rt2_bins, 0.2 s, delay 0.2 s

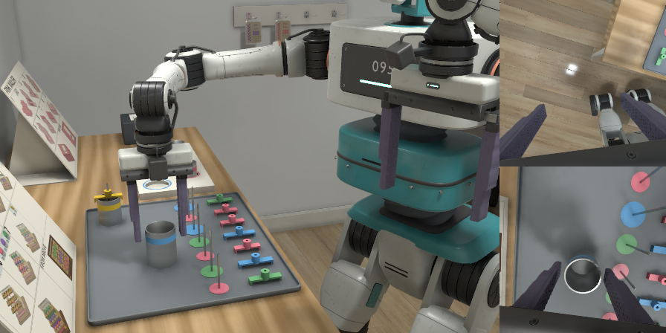R 509 -221 870, 0 0 -100, -91 41 0, 74. L 362 247 1056, 0 0 -100, 0 -100 0, 128. Base. Camera 991 607 1351, -61 -71 -35, -76 65 -1

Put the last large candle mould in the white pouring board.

0 128 128 128 128 128 128 159 128 128 128 128 128 128 0 128 128 128
